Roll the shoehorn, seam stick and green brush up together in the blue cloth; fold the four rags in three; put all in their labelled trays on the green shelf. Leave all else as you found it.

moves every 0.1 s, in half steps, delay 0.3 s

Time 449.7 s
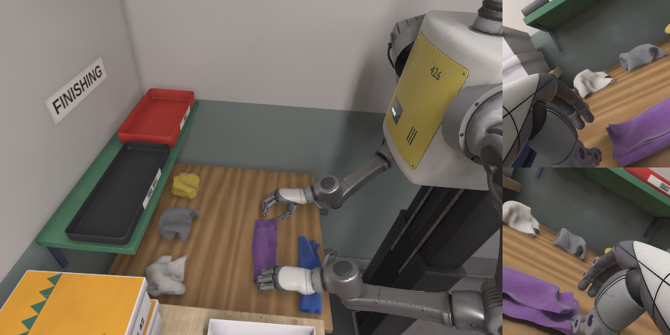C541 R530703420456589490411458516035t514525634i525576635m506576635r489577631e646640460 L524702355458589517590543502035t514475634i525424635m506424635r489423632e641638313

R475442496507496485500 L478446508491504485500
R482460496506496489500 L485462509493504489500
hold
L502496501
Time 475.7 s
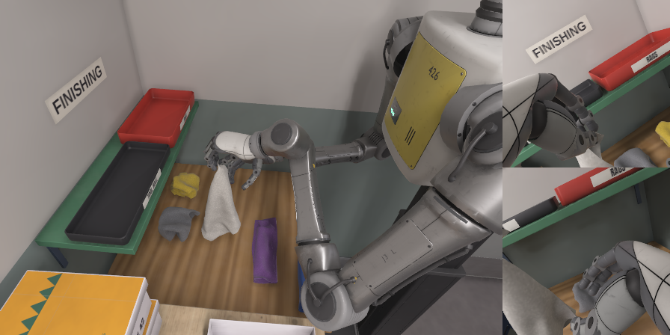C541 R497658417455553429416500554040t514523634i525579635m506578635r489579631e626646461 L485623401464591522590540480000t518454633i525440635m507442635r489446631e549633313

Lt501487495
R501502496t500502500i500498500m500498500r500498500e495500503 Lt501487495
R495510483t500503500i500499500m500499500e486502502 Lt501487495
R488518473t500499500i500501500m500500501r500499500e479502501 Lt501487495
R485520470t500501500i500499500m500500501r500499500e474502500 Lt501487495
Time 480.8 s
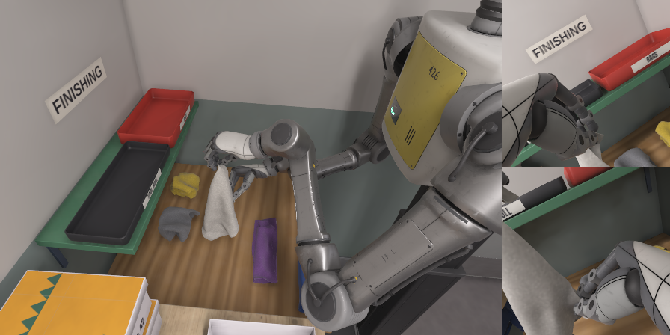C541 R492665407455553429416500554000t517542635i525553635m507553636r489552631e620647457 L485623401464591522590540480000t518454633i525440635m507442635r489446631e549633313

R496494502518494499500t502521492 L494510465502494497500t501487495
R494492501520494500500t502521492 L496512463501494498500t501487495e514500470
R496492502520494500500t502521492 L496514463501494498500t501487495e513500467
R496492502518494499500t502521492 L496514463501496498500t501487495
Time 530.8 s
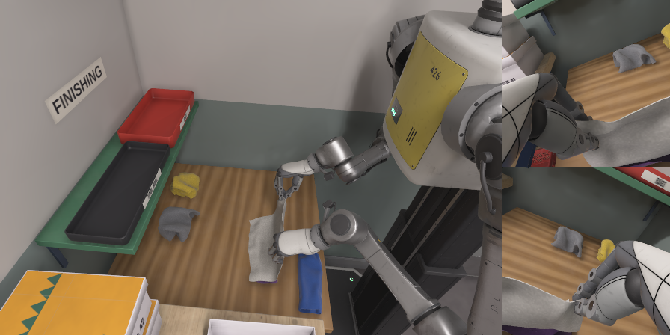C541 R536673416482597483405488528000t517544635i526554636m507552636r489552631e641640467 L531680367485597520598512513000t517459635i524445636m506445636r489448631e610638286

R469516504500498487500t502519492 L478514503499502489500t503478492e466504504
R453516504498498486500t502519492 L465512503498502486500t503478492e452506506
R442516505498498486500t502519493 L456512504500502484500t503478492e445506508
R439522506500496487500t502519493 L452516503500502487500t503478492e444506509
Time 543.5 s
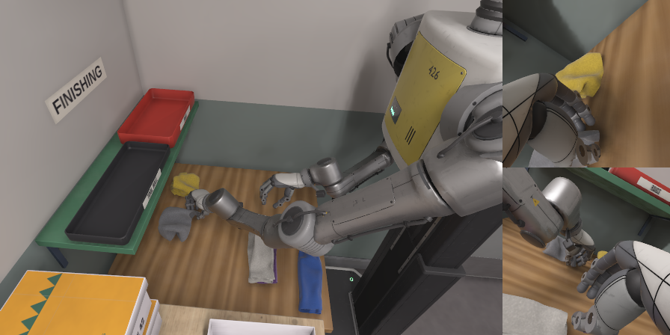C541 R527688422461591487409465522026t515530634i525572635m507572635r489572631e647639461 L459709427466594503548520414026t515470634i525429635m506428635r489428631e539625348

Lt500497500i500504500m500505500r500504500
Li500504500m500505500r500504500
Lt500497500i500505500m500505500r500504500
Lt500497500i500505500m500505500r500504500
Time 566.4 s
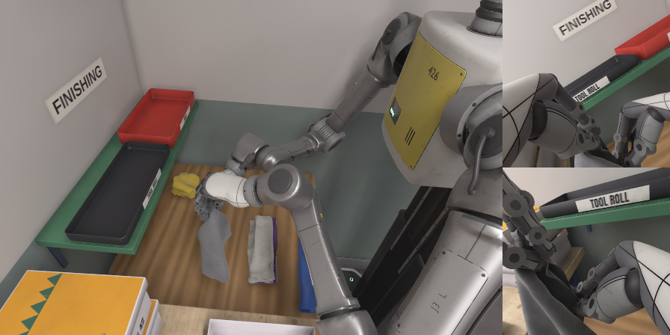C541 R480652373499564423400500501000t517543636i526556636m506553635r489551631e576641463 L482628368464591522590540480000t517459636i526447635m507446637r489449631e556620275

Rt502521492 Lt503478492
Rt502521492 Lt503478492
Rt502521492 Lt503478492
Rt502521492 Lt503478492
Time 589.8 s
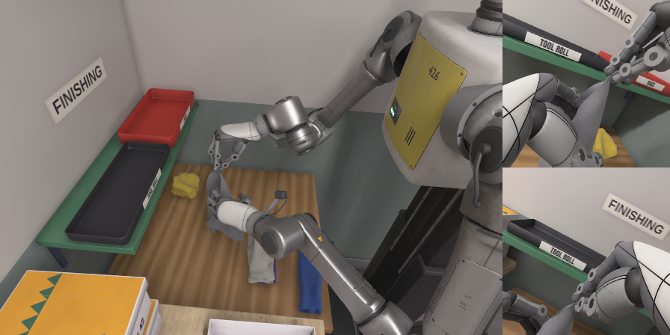C541 R485623396461591484408462507000t517545635i526554636m506551635r489551631e566636465 L493645391493546588599514501045t514480634i525418635m506419636r489418632e588639289

Rt502521492
Rt502521492
Rt502520492
Rt502520492
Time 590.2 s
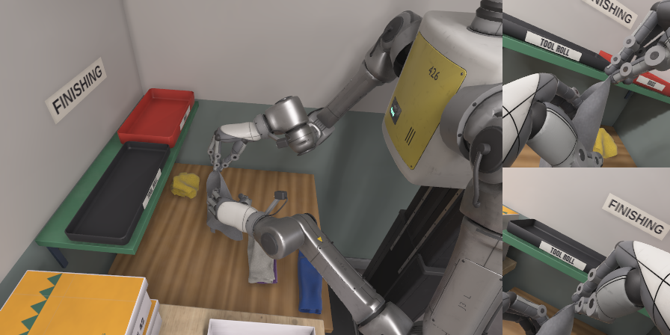C541 R485623396461591484408462507000t517545635i526554636m506551635r489551631e566636465 L493645391493546588599514501045t514480634i525418635m506419636r489418632e588639289

Rt502521492
Rt502521492
Rt502520492
Rt502520492
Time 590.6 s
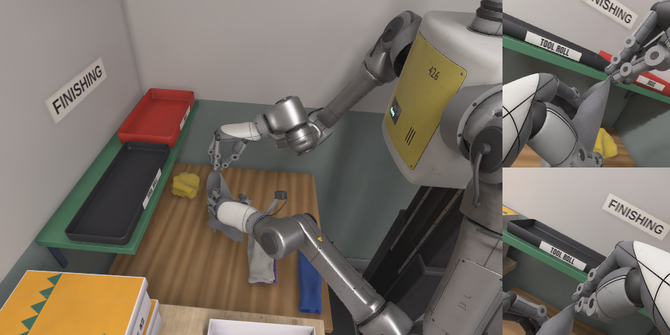C541 R485623396461591484408462507000t517545635i526554636m506551635r489551631e566636465 L493645391493546588599514501045t514480634i525418635m506419636r489418632e588639289

Rt502521492
Rt502521492
Rt502520492
Rt502520492
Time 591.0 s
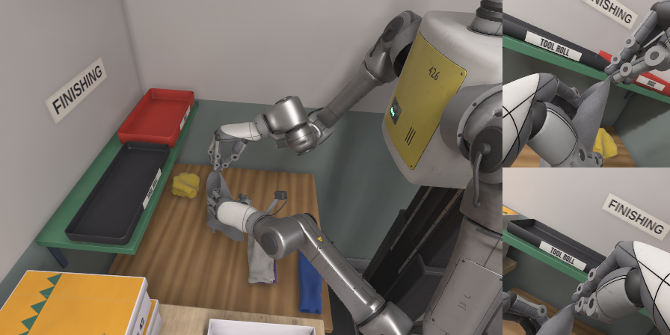C541 R485623396461591484408462507000t517545635i526554636m506551635r489551631e566636465 L493645391493546588599514501045t514480634i525418635m506419636r489418632e588639289

Rt502521492
Rt502521492
Rt502520492
Rt502520492
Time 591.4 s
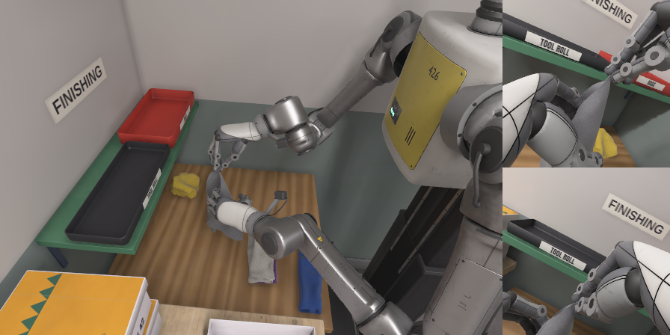C541 R485623396461591484408462507000t517545635i526554636m506551635r489551631e566636465 L493645391493546588599514501045t514480634i525418635m506419636r489418632e588639289

Rt502521492
Rt502521492
Rt502520492
Rt502520492
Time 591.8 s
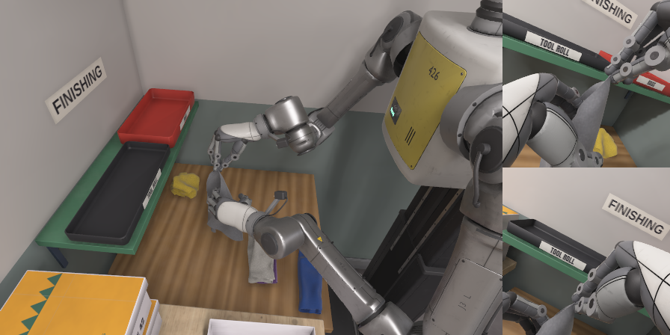C541 R485623396461591484408462507000t517545635i526554636m506551635r489551631e566636465 L493645391493546588599514501045t514480634i525418635m506419636r489418632e588639289

Rt502521492
Rt502521492 L502496501
Rt502520492 L494492501
Rt502520492 L488486499
Rt502521492 L487484497
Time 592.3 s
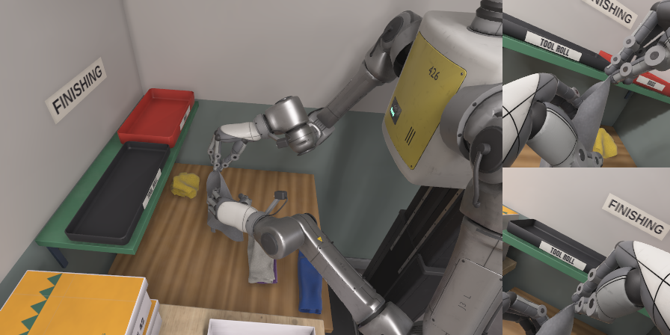C541 R485623396461591484408462507000t517545635i526554636m506551635r489551631e566636465 L493645391493546588599513501045t514480634i525418635m506419636r489418632e588639289

Rt502521492 L485484496
Rt502520492 L484482495
Rt502520492 L485482493
Rt502521492 L483480489
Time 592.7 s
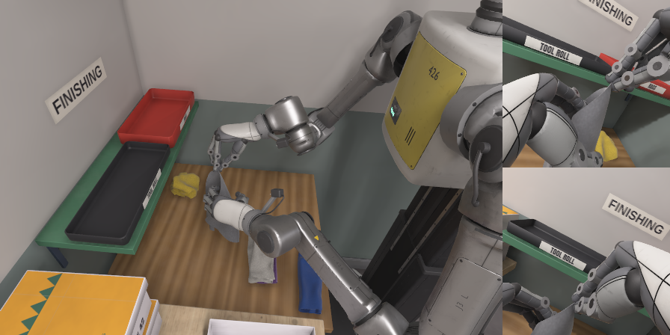C541 R485623396461591484408462507000t517545635i526554636m506551635r489551631e566636465 L491642390493546588599513501045t514480634i525418635m506419636r489418632e585639289

Rt502521492 L480478484
Rt502520492 L479476481
Rt502520492 L479478478
Rt502521492 L484480482
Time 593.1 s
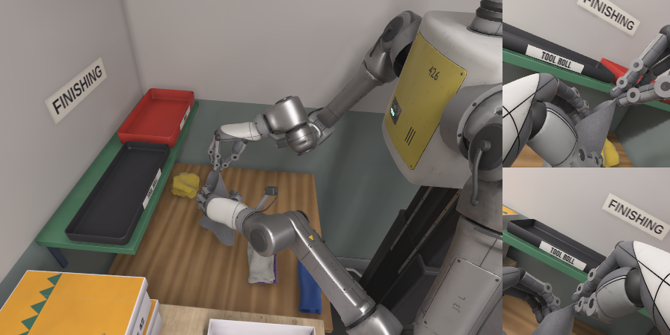C541 R485623396461591484408462507000t517545635i526554636m506551635r489551631e566636465 L487639388493546588599514501045t514480634i525418635m506419636r489418632e581637287

Rt502521492 L489486489
Rt502520492 L497492495
R503498502t502520492
Rt502521492
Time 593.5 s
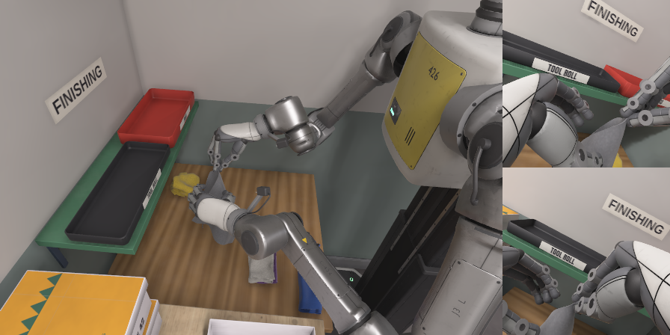C541 R485623396461591484408462507000t517545635i526554636m506551635r489551631e566636465 L482635384493546588599513501045t514480634i525418635m506419636r489418632e576633282

Rt502521492
Rt502520492 L502498501
Rt502520492
Rt502521492
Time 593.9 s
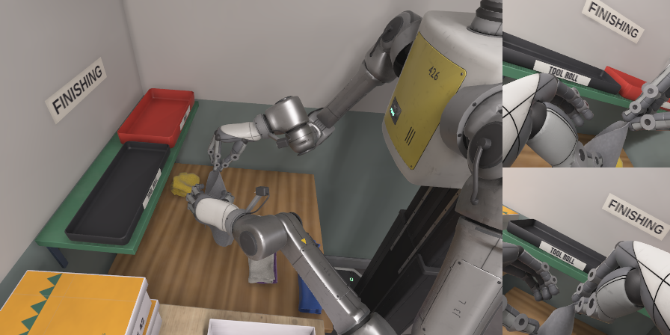C541 R485623396461591484408462507000t517545635i526554636m506551635r489551631e566636465 L482634383493546588599513501045t514480634i525418635m506419636r489418632e575633281

Rt502521492
Rt502520492
Rt502520492
Rt502521492
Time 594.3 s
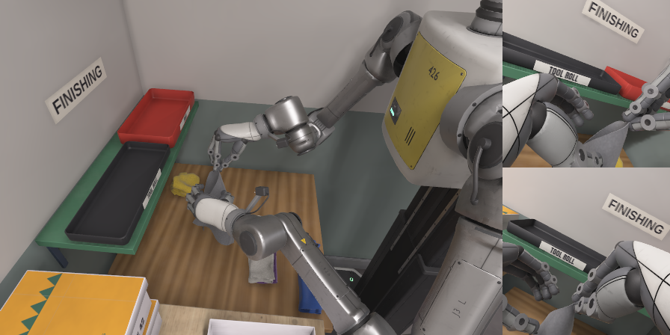C541 R485623396461591484408462507000t517545635i526554636m506551635r489551631e566636465 L482634383493546588599513501045t514480634i525418635m506419636r489418632e575633281

Rt502521492
Rt502520492
Rt502520492
Rt502521492
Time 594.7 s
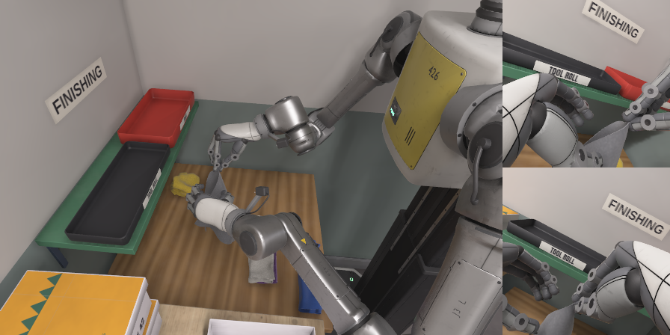C541 R485623396461591484408462507000t517545635i526554636m506551635r489551631e566636465 L482634383493546588599513501045t514480634i525418635m506419636r489418632e575633281

Rt502521492
Rt502520492
Rt502520492
Rt502521492
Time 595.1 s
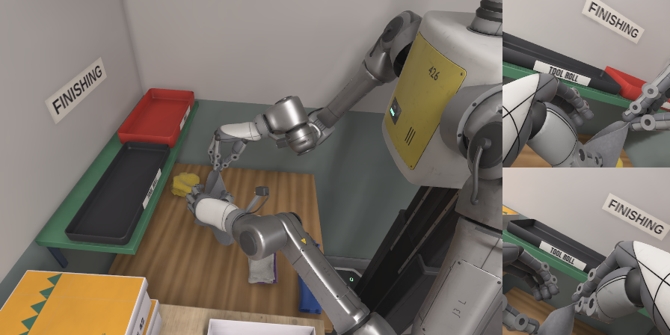C541 R485623396461591484408462507000t517545635i526554636m506551635r489551631e566636465 L482634383493546588599513501045t514480634i525418635m506419636r489418632e575633281

Rt502521492
Rt502520492
Rt502520492
Rt502521492
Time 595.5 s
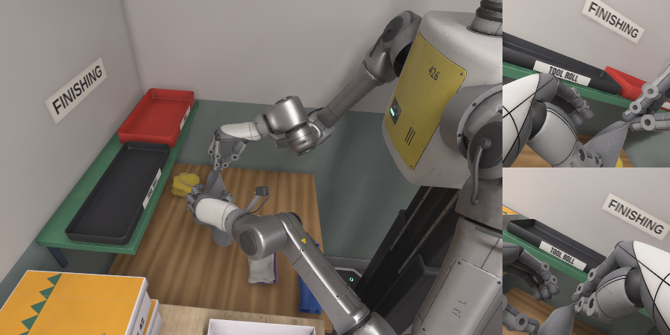C541 R485623396461591484408462507000t517545635i526554636m506551635r489551631e566636465 L482634383493546588599513501045t514480634i525418635m506419636r489418632e575633281

Rt502521492
Rt502520492
Rt502520492
Rt502521492
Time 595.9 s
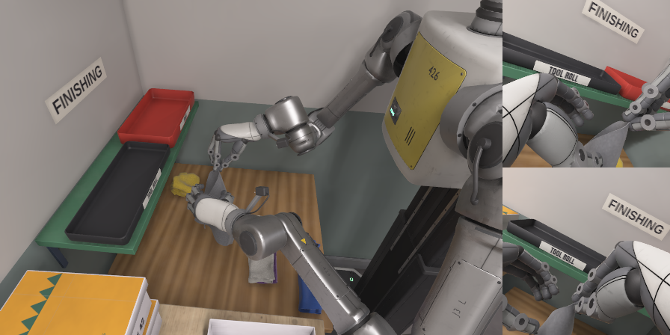C541 R485623396461591484408462507000t517545635i526554636m506551635r489551631e566636465 L482634383493546588599513501045t514480634i525418635m506419636r489418632e575633281

Rt502521492
Rt502520492
Rt502520492
Rt502521492
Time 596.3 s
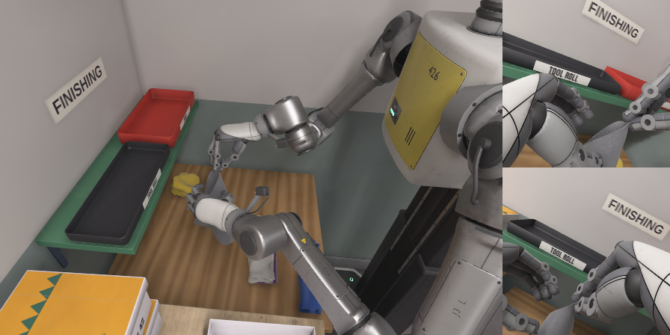C541 R485623396461591484408462507000t517545635i526554636m506551635r489551631e566636465 L482634383493546588599513501045t514480634i525418635m506419636r489418632e575633281

Rt502521492
Rt502520492
Rt502520492
Rt502521492
Rt502521492
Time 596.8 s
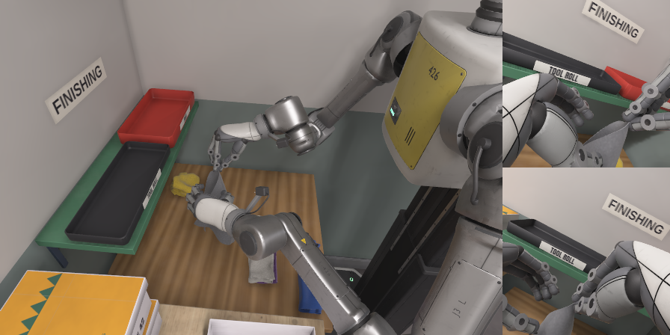C541 R485623396461591484408462507000t517545635i526554636m506551635r489551631e566636465 L482634383493546588599513501045t514480634i525418635m506419636r489418632e575633281

Rt502520492
Rt502520492
Rt502521492
Rt502521492
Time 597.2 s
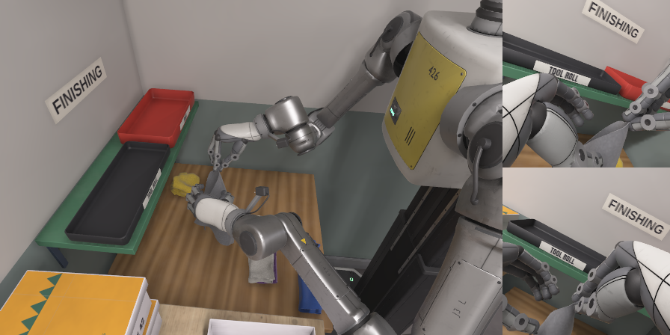C541 R485623396461591484408462507000t517545635i526554636m506551635r489551631e566636465 L482634383493546588599513501045t514480634i525418635m506419636r489418632e575633281

Rt502520492
Rt502520492
Rt502521492 L503498502502500501500t500501500i500499501m500498500r500498500
Rt502521492 L501502506506504505500t499504500i500495501m500495500r500495500
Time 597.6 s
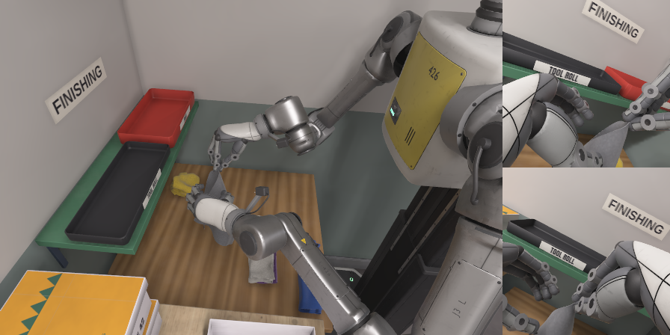C541 R485623396461591484408462507000t517545635i526554636m506551635r489551631e566636465 L482634383493546588599513501045t514480634i525418635m506419636r489418632e575633281

Rt502520492 L498508509514508508500t499505500i500495500m500495500r500495500
Rt502520492 L498508509517510511500
Rt502521492 L500508510517510511500
Rt502521492 L499506507518510509500
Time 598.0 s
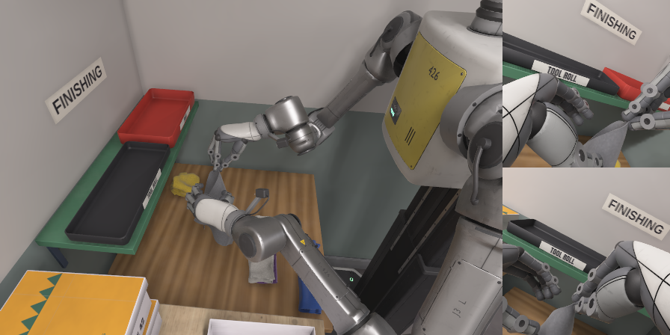C541 R485623396461591484408462507000t517545635i526554636m506551635r489551631e566636465 L482635384493543590599516500051t513482634i525415636m506415636r489415632e575633282

Rt502520492 L501506506518510509500
Rt502520492 L502506504518510509500
Rt502520492 L500504503517508511500
Rt502521492 L500500500511506506500
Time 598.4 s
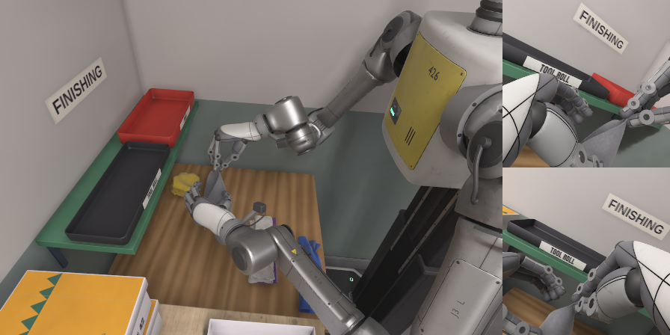C541 R485623396461591484408462507000t517545635i526554636m506551635r489551631e566636465 L481636386497531595597523495055t513485634i525413635m506413636r489413632e574632280

Rt502521492 L503498502
Rt502520492 L506498505
Rt502520492 L513498510
Rt502521492 L518498516
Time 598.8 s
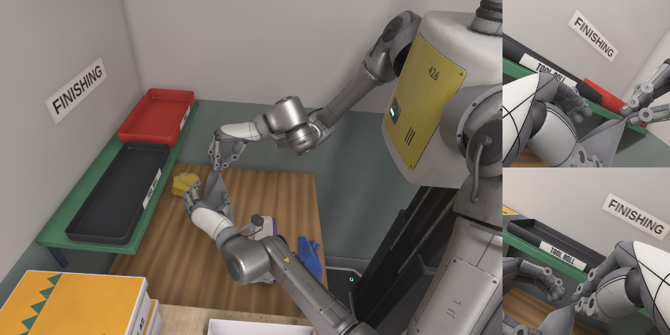C541 R485623396461591484408462507000t517545635i526554636m506551635r489551631e566636465 L481637386501522598595529492055t513485634i525413635m506413636r489413632e570629278

Rt502521492 L522498520
Rt502520492 L525498520
Rt502520492 L526498518
Rt502521492 L525498517
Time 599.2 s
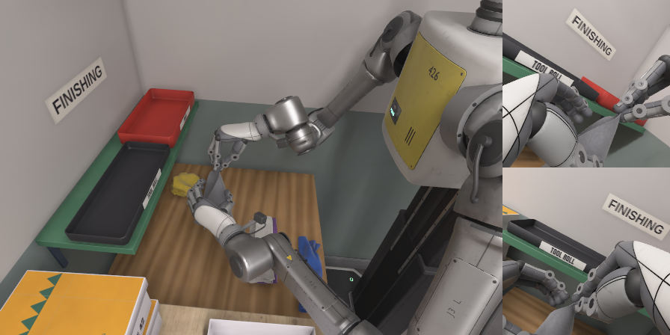C541 R485623396461591484408462507000t517545635i526554636m506551635r489551631e566636465 L483637388501522598595529492055t513485634i525413635m506413636r489413632e571630279

Rt502521492 L526500513
Rt502520492 L524500509
Rt502520492 L522502507
Rt502521492 L519506502
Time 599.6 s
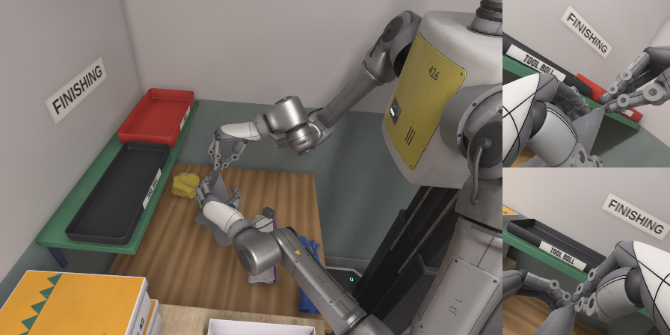C541 R485623396461591484408462507000t517545635i526554636m506551635r489551631e566636465 L488637392501522598595529492055t513485634i525413635m506413636r489413632e575633282

Rt502521492 L517508498
Rt502520492 L517508495
Rt502520492 L515510494
Rt502521492 L512510494
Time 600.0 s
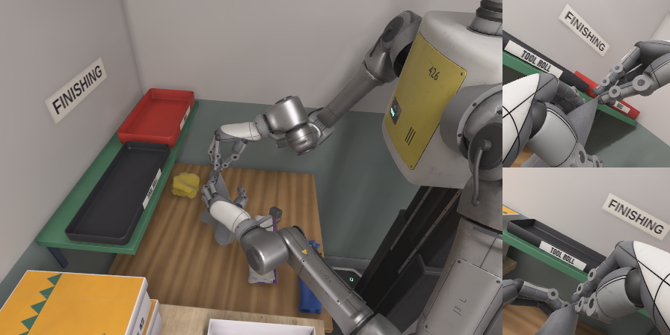C541 R485623396461591484408462507000t517545635i526554636m506551635r489551631e566636465 L492637393501522598595529492055t513485634i525413635m506413636r489413632e579635283

Rt502521492 L508508496
Rt502520492 L506502499
Rt502520492
Rt502521492
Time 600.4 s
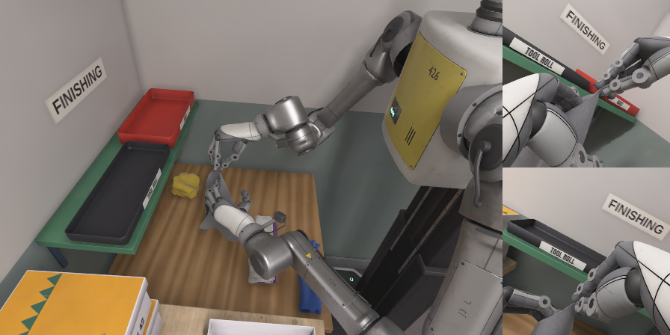C541 R485623396461591484408462507000t517545635i526554636m506551635r489551631e566636465 L494640391501522598595529492055t513485634i525413635m506413636r489413632e582635282

Rt502521492
Rt502520492
Rt502520492
Rt502521492
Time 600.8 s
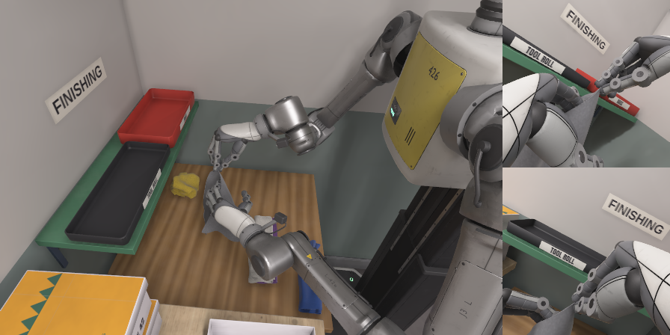C541 R485623396461591484408462507000t517545635i526554636m506551635r489551631e566636465 L495640391501522598595529492055t513485634i525413635m506413636r489413632e582635281

Rt502521492
Rt502520492
Rt502520492
Rt502521492
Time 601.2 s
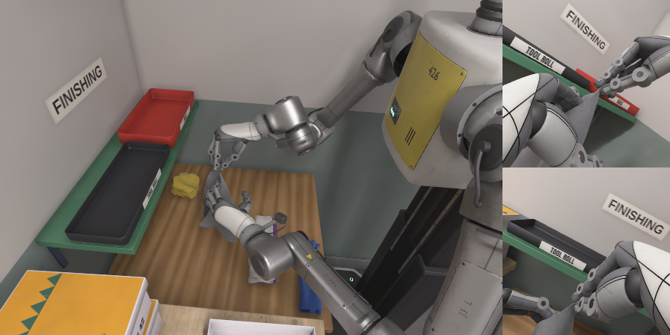C541 R485623396461591484408462507000t517545635i526554636m506551635r489551631e566636465 L495640391501522598595529492055t513485634i525413635m506413636r489413632e582635281

Rt502521492
Rt502520492
Rt502520492
Rt502521492
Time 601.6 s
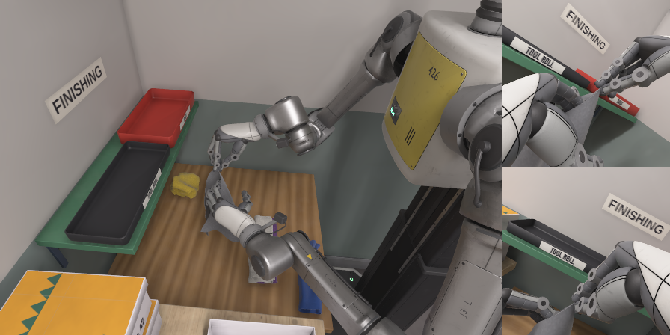C541 R485623396461591484408462507000t517545635i526554636m506551635r489551631e566636465 L495640391501522598595529492055t513485634i525413635m506413636r489413632e582635281

Rt502521492
Rt502520492
Rt502520492
Rt502521492
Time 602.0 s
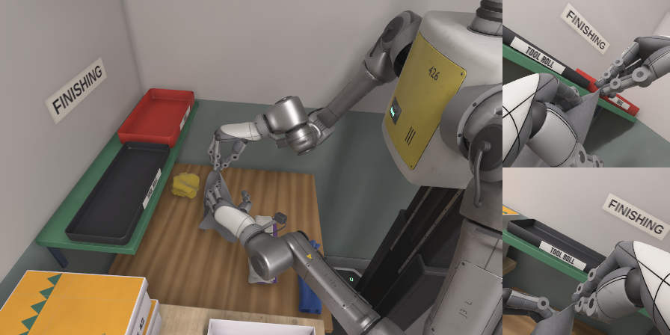C541 R485623396461591484408462507000t517545635i526554636m506551635r489551631e566636465 L495640391501522598595529492055t513485634i525413635m506413636r489413632e582635281

Rt502521492
Rt502520492
Rt502520492
Rt502521492
